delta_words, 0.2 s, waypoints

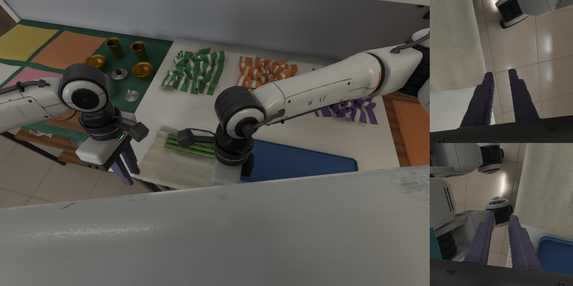R 21 466 99, -5 96 -26, 23 26 94, 24. L -223 468 150, -6 97 -25, -23 -26 -94, 24. Base. Head -6 62. Camera 1327, 0 88 47, 100 0 0

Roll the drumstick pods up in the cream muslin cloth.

R right 4 up 9 away 20 tipaway 2 tipright 1 L right 6 up 9 away 20 tipaway 2 B500500500 E500500
